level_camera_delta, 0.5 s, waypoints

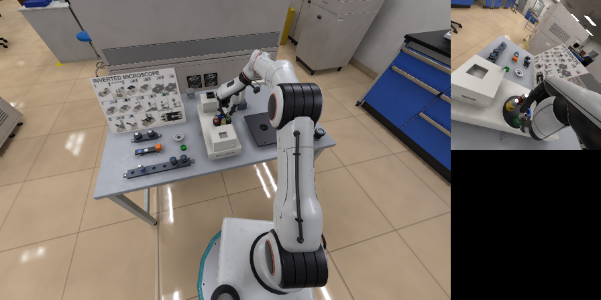R 11 597 687, 0 100 0, -100 0 1, 5, tips 12 47 177, 29 83 178, 10 64 99, -14 59 88, -31 57 79. Base. Camera 1434, 0 80 60, 100 0 0

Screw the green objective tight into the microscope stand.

R500499500500500500506t509495499i493506499m500500500r500500499l500500500
